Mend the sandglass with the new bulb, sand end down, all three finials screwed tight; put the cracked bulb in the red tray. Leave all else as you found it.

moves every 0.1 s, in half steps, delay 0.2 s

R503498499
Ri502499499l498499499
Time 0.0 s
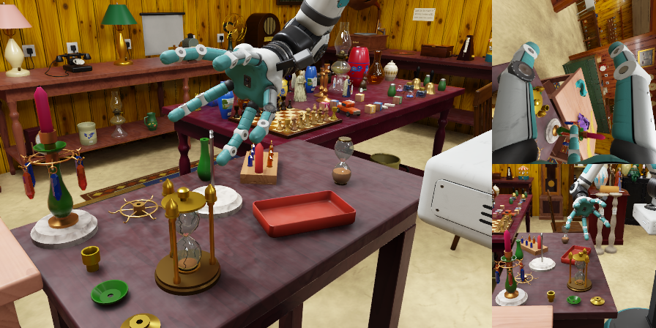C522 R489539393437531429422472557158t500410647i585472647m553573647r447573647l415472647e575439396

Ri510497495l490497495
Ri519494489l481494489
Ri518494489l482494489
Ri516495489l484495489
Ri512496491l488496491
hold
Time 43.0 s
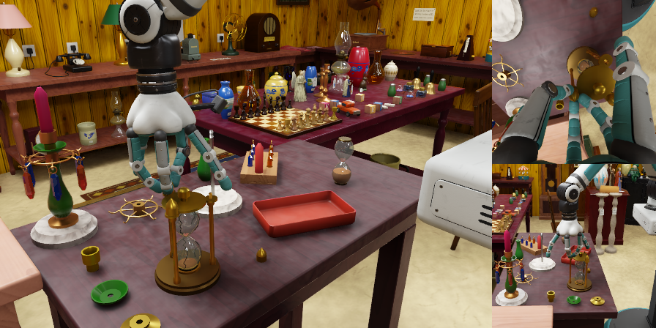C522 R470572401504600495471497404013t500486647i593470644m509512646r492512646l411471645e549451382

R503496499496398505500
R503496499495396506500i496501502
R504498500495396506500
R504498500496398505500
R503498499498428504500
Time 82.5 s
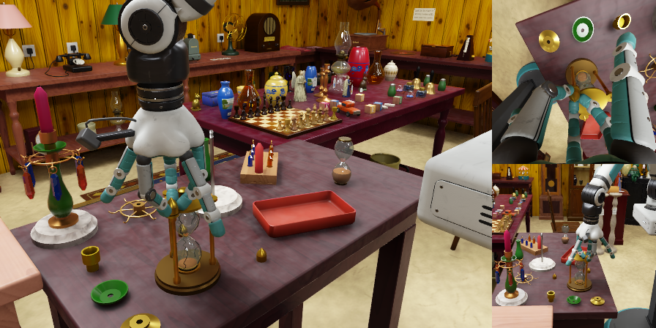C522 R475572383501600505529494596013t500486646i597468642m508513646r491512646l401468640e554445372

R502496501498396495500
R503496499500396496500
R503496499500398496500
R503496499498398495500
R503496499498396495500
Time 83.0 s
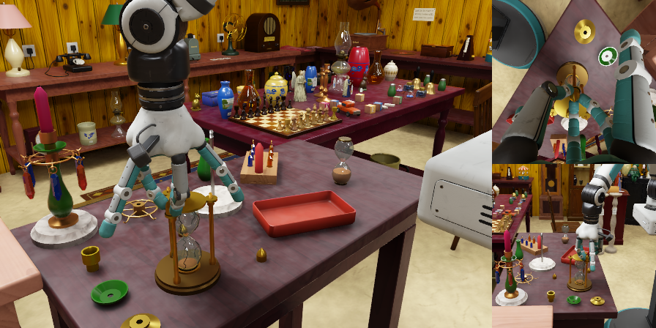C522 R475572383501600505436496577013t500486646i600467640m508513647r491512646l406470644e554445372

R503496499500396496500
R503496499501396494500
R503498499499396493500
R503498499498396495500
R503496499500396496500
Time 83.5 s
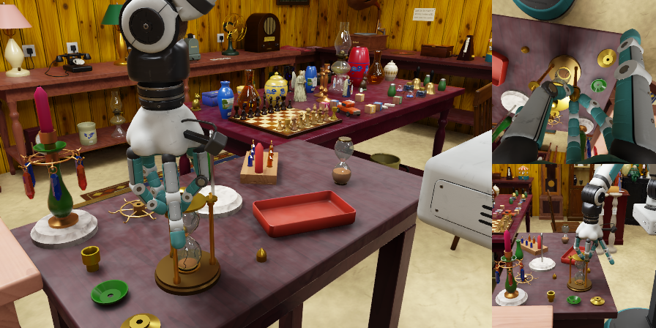C522 R475572383501600505401502488013t500486647i600467640m508513647r491512646l406470644e554445372

R503496497500396496500i499501501m495487493r508491493
R503498497499396493500
R503498499499396493500
R504496500500396496500
R504496500500396496500
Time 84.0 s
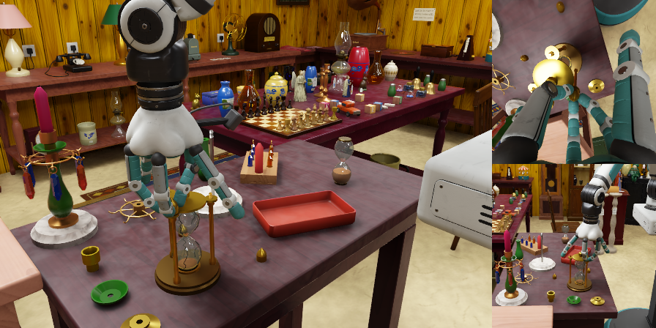C522 R475572383501600505456505410013t500485647i599468641m509512646r491511646l406470644e554445372

R504496500498396495500
R504496500498396495500
R504496500500398496500m494488493r508492494
R504496500500396496500
R504496500500396496500
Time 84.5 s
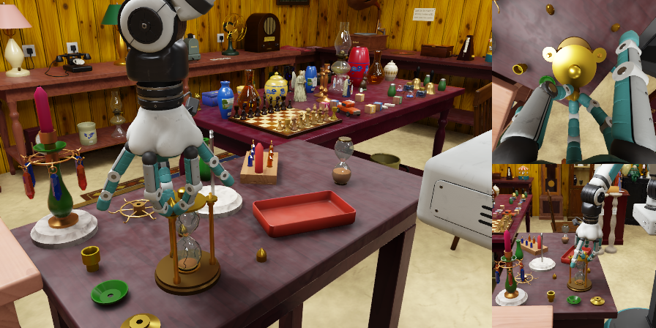C522 R475572383501600505551504414013t500485647i599468641m509512647r492511646l406470644e554445372

R504496500500404496500
R504496500500416496500
R504498502499446497500
R504498502498478499500
R502496501500496500500
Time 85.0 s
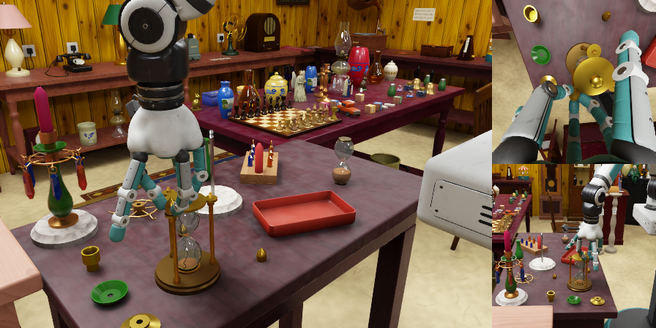C522 R475572383501600505597500478013t500485647i599468641m509512647r492512646l406470644e554445372

hold
Rt500514492m494489493r506493495
Rt500506497m497495497r503497498
Rt500499500m500499500r499500500
R504498500500502500500m501500500
Rt500499500m501500500r500500499
R502494501500510500500m501501499r500501499
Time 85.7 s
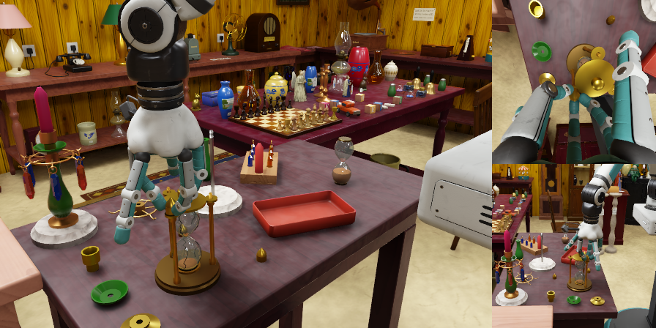C522 R475572383501600505598500479016t500484647i599468641m510513647r491513647l406470644e554445372

R502492501500524500500t500499499m501502499r499502499
R502492501501552503500t500498499m501502500r499502500
R503494499502582505500i502499499l498499499
R503496499499598506500i506498495l490497493
R503498499499604506500i505498496l486496490
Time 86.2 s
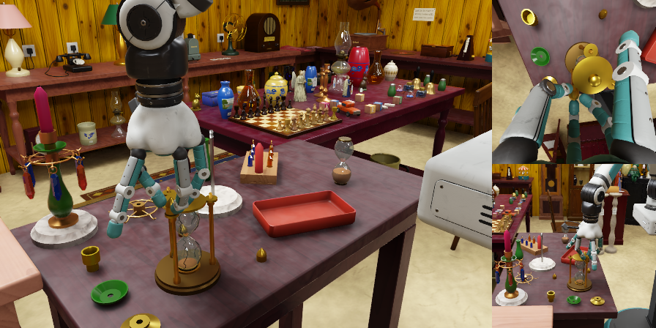C522 R475571383501600505587501451020t500482646i599468641m511515647r490514646l406470644e554445372

R504498502500604504500i510497492l487496491
R503498499500602504500l489496491
R503498499500602504500
R503498499500604504500i504499496
R504498502500604504500i504499497l496499497
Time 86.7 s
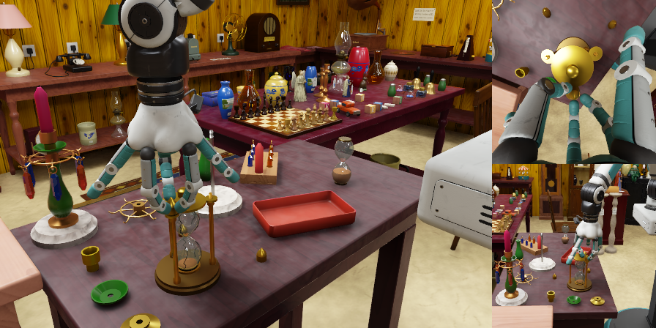C522 R475571383501600504508504400021t500481646i606466635m511515647r490515646l391464632e554445372

R504498502500602504500
R503498499500602504500i503499497
R503498499500602504500i504498497
R503498499498602504500i504498496
R502498501498604504500i504498497
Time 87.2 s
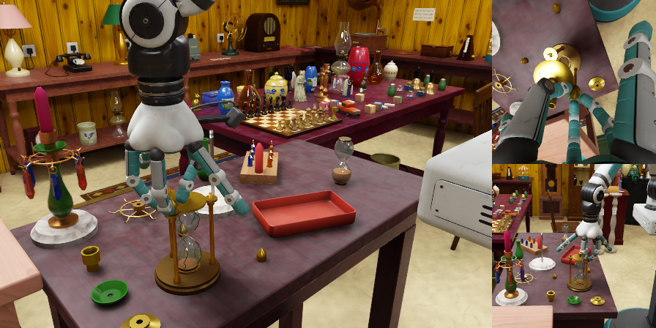C522 R475571383500600504421503439021t500481646i608465634m511515647r490515646l387463629e555445372

R502498501501604503500i504499497
R503498499501602503500
R503498499498602504500
R504496500498602504500
R504496500499604502500
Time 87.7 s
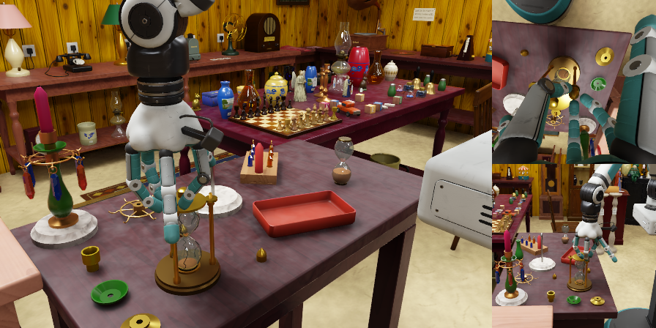C522 R475571383501600503405500532021t500481646i612464630m511515647r490515646l387463629e554445372

R503498499499604502500
R502498501501602503500
R502498501501602503500
R503498499498602504500
R504498500498602504500
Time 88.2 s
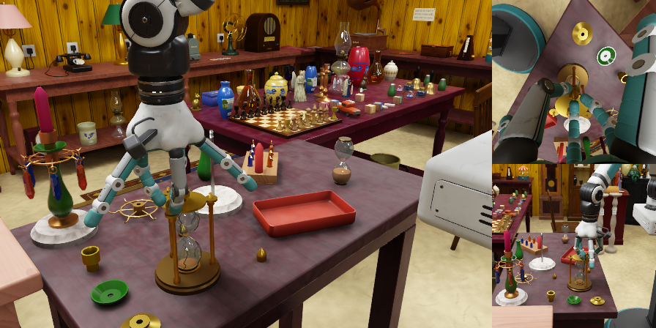C522 R475571384501600502474498597021t500481646i613464629m511515647r490515646l387463629e554445373

R504498500499604502500
R503498499499604502500
R502498501499602502500
R504498502500602500500
R504498500500604500500
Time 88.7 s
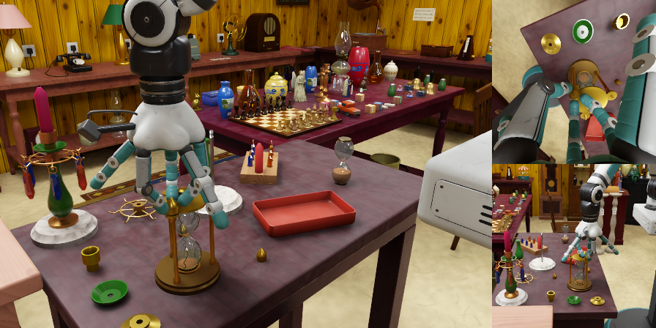C522 R475571383500600501567500575021t500481646i613464629m511515647r490515646l387463629e555445373

R503498499499592502500
R503502499499564502500
R503504499500538500500
R503502499500516500500
hold
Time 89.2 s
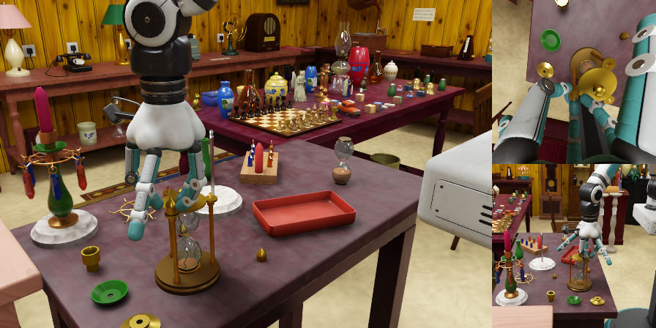C522 R475571383500600500600500505021t500481646i613464629m511515647r490515646l387463629e554445373

hold
Rt500502500m498497499r501499500
R502498501500498500500t500505500m496495499r502497500
Rm497496500r502497501
R503498499500498500500t500505500m499500500r502497500
R503498499t500503498m498497498r501498498l501500501
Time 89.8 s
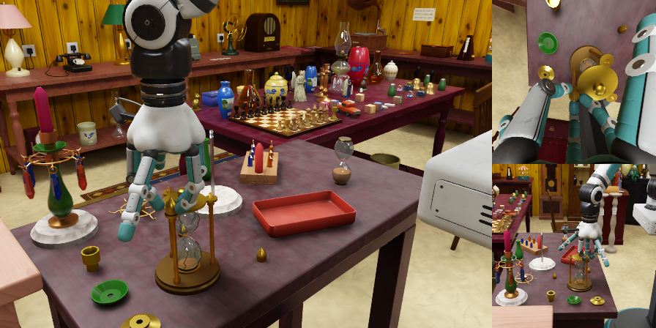C522 R475572383500600500600500502017t500484647i613464629m509513647r490514646l387463629e554445373

R503498499500494500500t500508495i496501504m495493495r504494495l504501504
R503500499500472500500t500511493i494502505m493490493r506492494l506502505
R503498499500448500500t500509495i494502505m494492495r505494496l506502505
R503496499500422500500t500509495i494502505r505494496l506502505
R503498499500404500500t500511494i494502505m493491494r506492495l506502505
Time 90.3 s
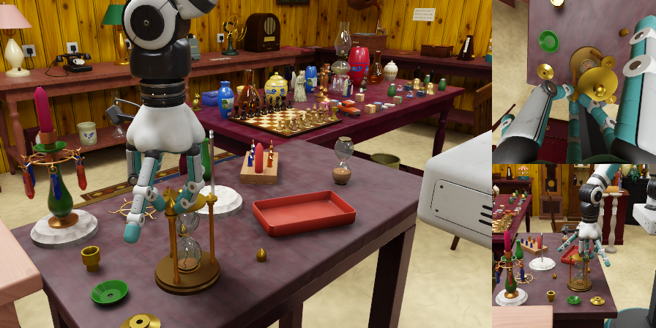C522 R475572383500600500598500517014t500486646i609465633m509512646r491512646l391465633e554445373

R503498499500398500500t500512493i494502505m493489493r506491494l506502505
R504496500500396500500i494502504l506502504
R504496502499396502500i494502504l506502504
R502498501500396500500r506492495l505502503
R503498499500396500500i495501503l505502503
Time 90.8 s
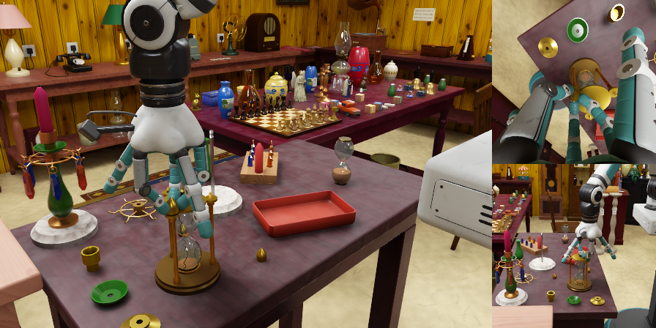C522 R475572383500600500546500589013t500486646i600468640m509512646r492512645l400467640e554445373

R503498499500396500500
R502498501500396500500l504501502
R503498499500396500500
R503498499500396500500i498501501l503501502
R502498501500396500500l503501502
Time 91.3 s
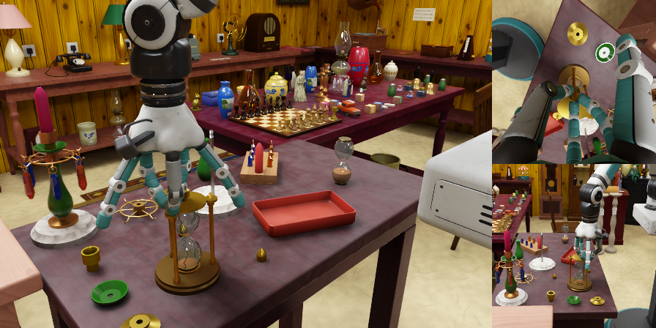C522 R475572383500600500450500587013t500486646i595469643m508512646r491512645l406470643e554445373

R502498501500396500500
R502498501500396500500i498501501l501500500
R502498501500396500500
R503498499500396500500
R503498499500396500500i498500500r506493495l501500500
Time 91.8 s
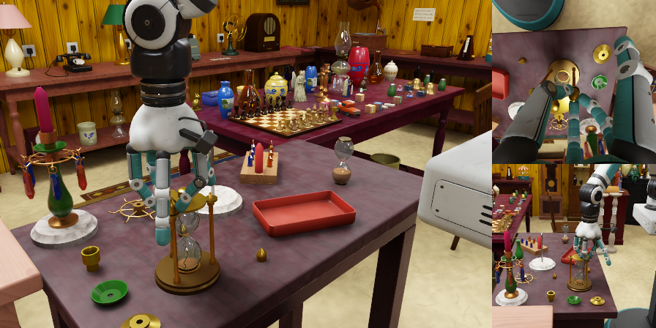C522 R475572383500600500400500505013t500486646i592470644m509512646r492512645l409471645e554445373

R502498501502396501500
R502498501502396501500i498501501l502501501
R503498499500396500500
R503498499500398500500
R502498501500398500500
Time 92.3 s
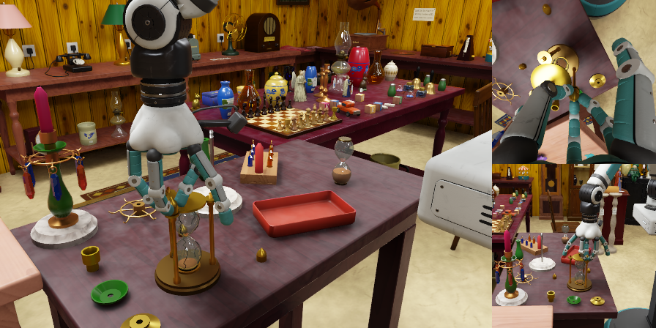C522 R475572383500600500441500419013t500486646i590471645m509512646r492512645l411471645e554445373

R502498501500396500500
R503498499500396500500
R503498499502396501500
R503498499502396501500
R503496499500396500500
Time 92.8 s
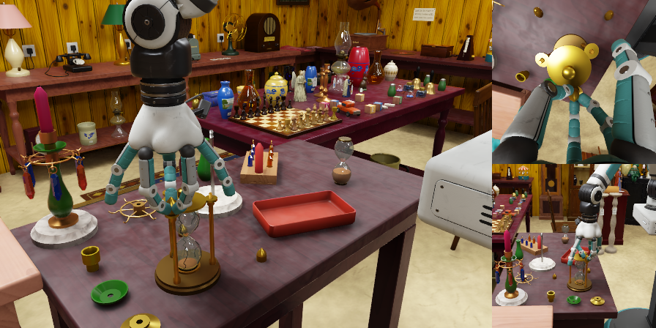C522 R475571383500600500535500406013t500486646i589471645m509512646r492512645l411471645e554445373

R502498501500404500500
R504498502500416500500
R504498500500444500500
R503498499500478500500
hold
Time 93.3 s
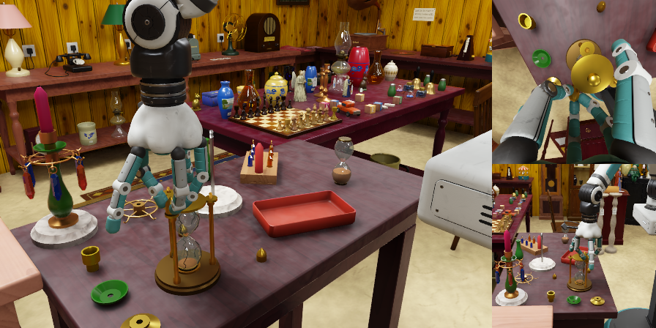C522 R475571383500600500595500467013t500486646i589471645m509512646r492512645l411471645e554445373

hold
R503494499
R503492499
hold
hold
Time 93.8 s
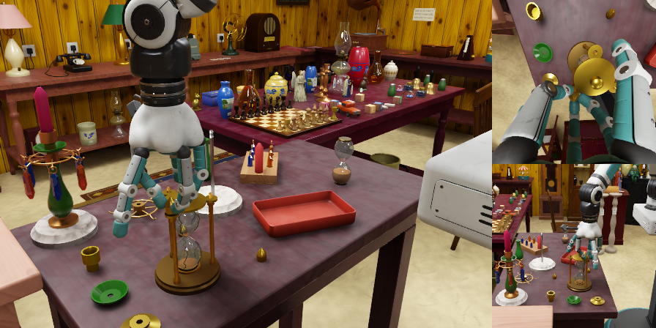C522 R475571383500600500596500472013t500486646i589471645m509512646r492512645l411471645e555445373

hold
R504480502
R504464502500502500500
R504460500500514500500t500513492m492490493r504493496
R504462502500532500500
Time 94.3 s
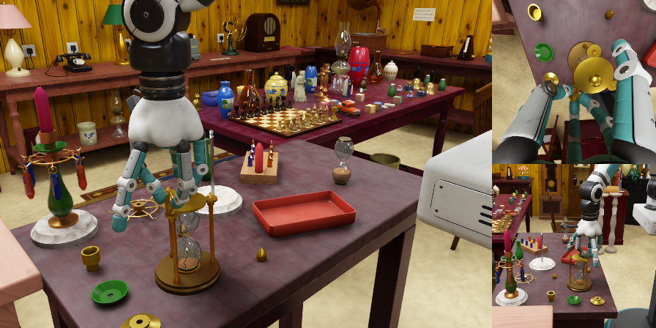C522 R475567384500600500596500471013t500486646i589471645m509512646r492512645l411471645e557443373

R506456505500556500500
R509450509500576500500
R516448512500586500500
R518448517500590500500
R519448520500592500500t500512493m493489493r506492495
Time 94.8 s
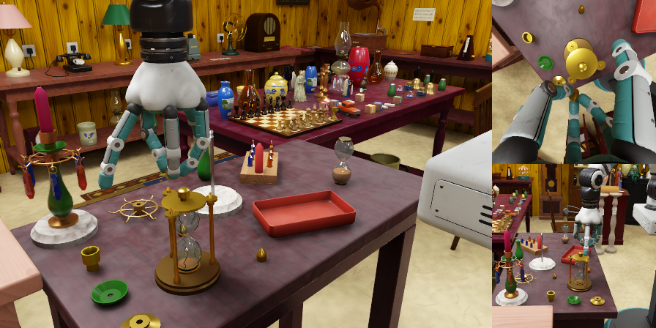C522 R477555385500600500565500424013t500486646i589471645m508512646r491512646l411471645e563439373

R520452518500594500500
R523454522500594500500
R526456525500592500500
R528460526500592500500
R529464529500592500500
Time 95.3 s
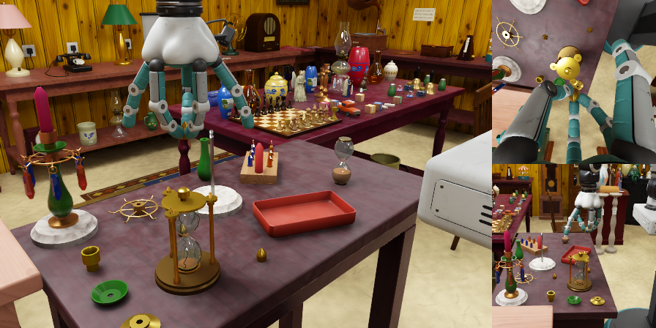C522 R482542391500600500482500402013t500486646i589471645m508512646r491512646l411471645e572434373

R531470532500592500500
R532478535500592500500
R534492536500594500500
R534504536500594500500
R531520532500592500500
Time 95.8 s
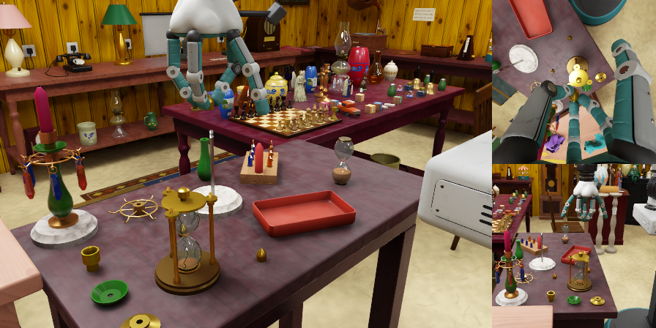C522 R490536401500600500412500453013t500486646i589471645m508512646r491512646l411471645e580432374

R529530529500592500500
R524538524500592500500
R521544521500592500500
R519548516500592500500
R516548514500592500500
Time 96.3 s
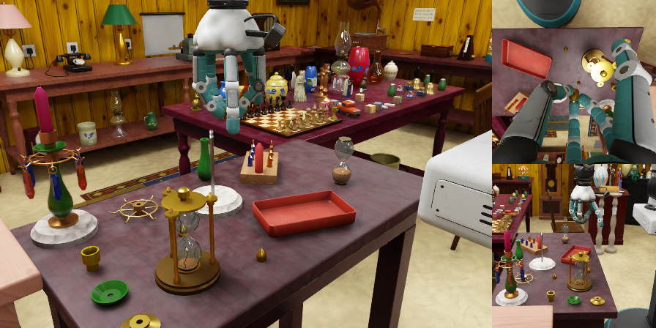C522 R497545408500600500408500538013t500486646i589471645m508512646r491512646l411471645e580432377

R515550511500592500500
R513552510502592501500
R511552510502594501500
R510552507499594502500m494488492r506493495
R508552506499592502500
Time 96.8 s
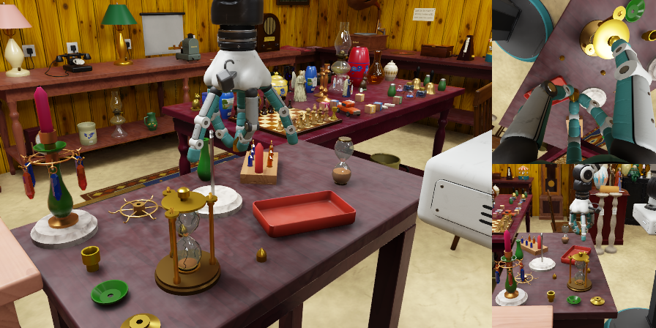C522 R500560411500600500472500596013t500486646i589471645m508512646r491512646l411471645e574435380

R508552506500592500500
R506554505502592501500
R507556503502592501500
R507560503499584502500
R506568505499572502500
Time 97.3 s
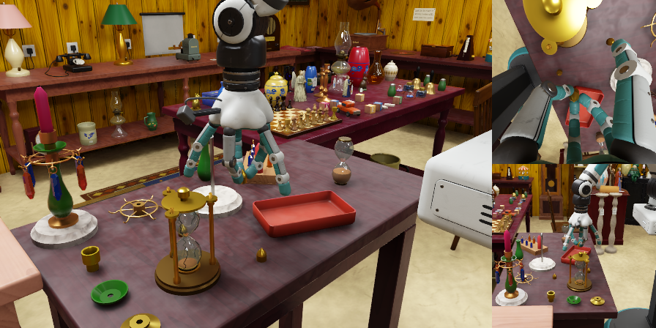C522 R501576413501600500556499583013t500486646i589471645m509512646r492513645l411471645e566440385

R505582503502542501500
R504592502502514501500
R504588502
R504574502m492489493
R504550500
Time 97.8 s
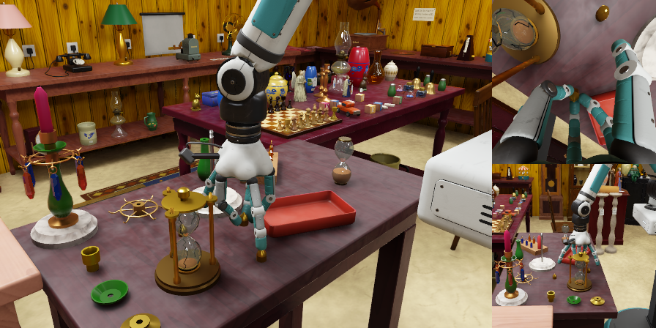C522 R502599414500600500581499558013t500486646i589471645m509512646r492513645l411471645e552451391

R503528499
R503512499
hold
hold
Rt500506497m496494496r503496498
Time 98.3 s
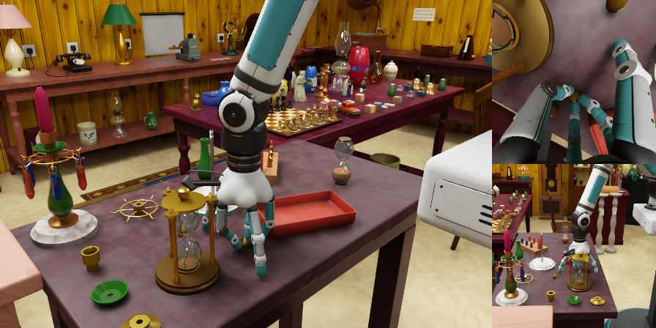C522 R502607414500600501581500559013t500486646i589471645m509512646r492513645l411471645e548456393

Rt500501500m499500500r500499500
Rt500499500m500501500r500501500
Rm500501500r500501500
Rt500499499m501501499r500501499
Rr499501500
Rt500495500i502499499m503504500r497505500l498499499
Rt500493500i512496493m504505500r495506501l488496493
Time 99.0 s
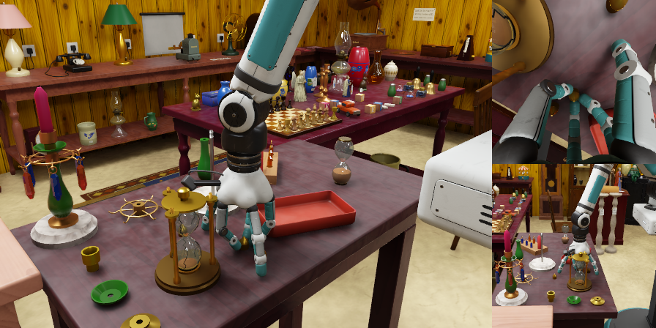C522 R502607414500600500581500559017t500483646i589471645m510514646r491514645l411471645e548456393

Ri513496492r496504501l484495490
Rt500497501i513496492l484495490
Ri512496491l488496492
Ri510496492l491497493
Ri508497493l495498495
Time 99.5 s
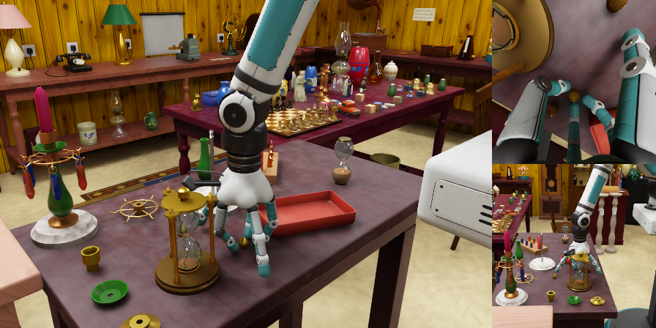C522 R502607414500600500581500559030t500477647i604466636m514518646r487519646l393465634e548456393

Rl497499497
Rl497499497
R502486501l497499498
R502466501l496499496
R503442499l498499498
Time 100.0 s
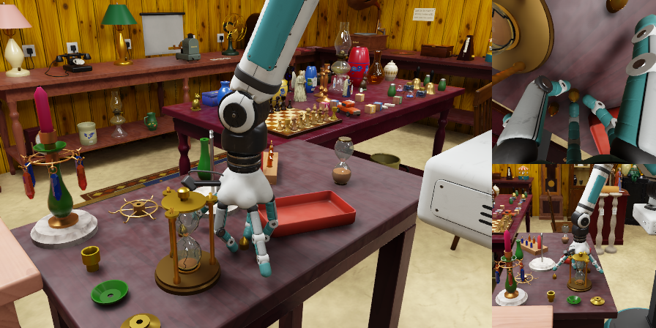C522 R502606414500600500581500559030t500477647i612464630m514519646r487519646l389464631e549455393

R503420499
R503404499
R501398498500496500500
R499398497498474499500
R499398497498442499500
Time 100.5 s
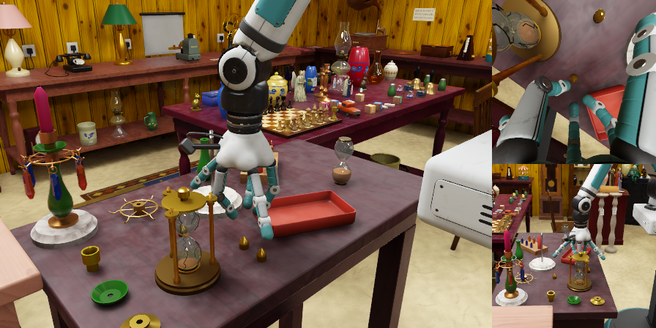C522 R502584414499600501580500560030t500477647i612463630m514519646r487519646l387463629e561443387

R497398497500420500500
R494400493500412500500
R491402491501410498500
R489404490501410498500
R485408484500410500500
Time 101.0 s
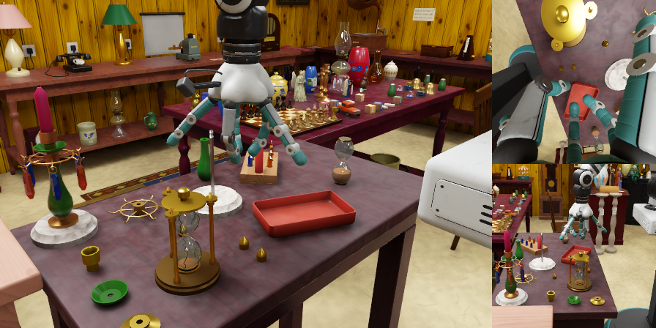C522 R500557412500600500521500598030t500477647i612463630m514519646r487519646l387463629e576434380

R479414479498412499500
R472432476498420499500
R467462471500434500500
R464494468500436500500
R460522464500430500500
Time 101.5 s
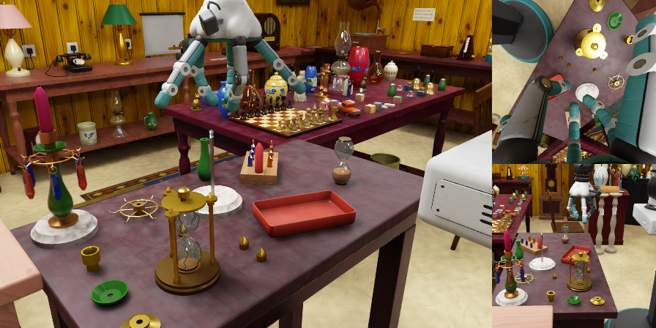C522 R493537406500600500446500584030t500477647i612463630m514519646r487519646l387463629e580431376

R460548464500422500500
R462566467500414500500
R467576471499412502500
R474578475499414502500
R482570481499424502500
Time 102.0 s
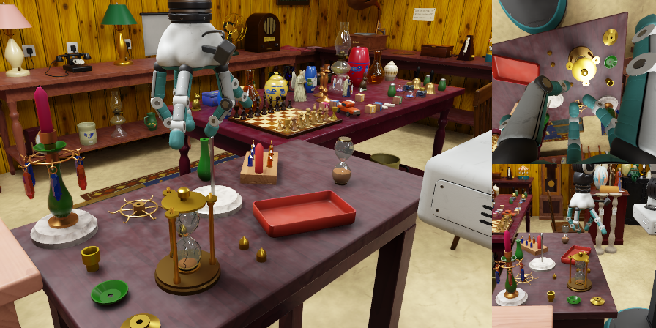C522 R481551397500600500403500523030t500477647i612463630m514519646r487519646l387463629e567437376

R490556489499442502500
R496536494502464501500
R502514496502484501500
hold
hold
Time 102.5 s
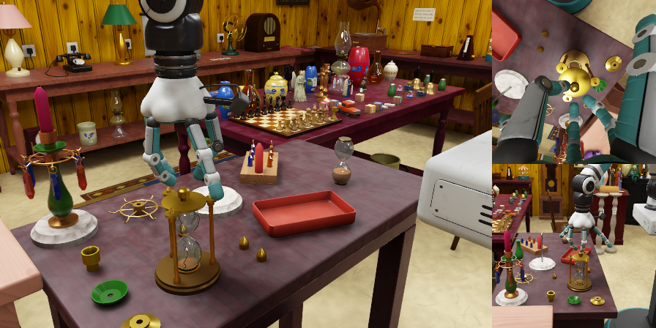C522 R478565394500600500403500477030t500477647i612463630m514519646r487519646l387463629e559442376

hold
R502512501
R500526500
R502528501
R503520499
